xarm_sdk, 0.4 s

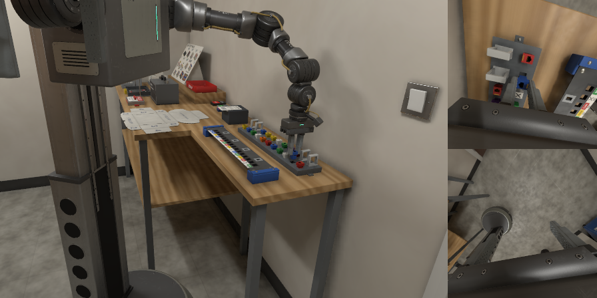R 329 -560 447, 0 0 -100, 0 -100 0, 110. L 573 252 66, 0 0 -100, -81 -58 0, 22. Base. Camera 558 -823 479, -21 91 -37, 97 24 3
right.set_servo_cartesian([329.3, -560.2, 447.3, -180.0, 0.0, 0.0])
right.set_gripper_position(850)
left.set_servo_cartesian([573.3, 251.6, 65.9, -180.0, 0.2, -54.3])
left.set_gripper_position(172)
base.move(0.0, 0.0, 0.0)

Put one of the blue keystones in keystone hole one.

right.set_servo_cartesian([328.8, -560.1, 447.4, -180.0, 0.0, 0.0])
left.set_servo_cartesian([525.6, 280.7, 81.7, -179.9, 0.1, -29.9])
left.set_gripper_position(95)
base.move(-0.1, 0.0, 0.0)
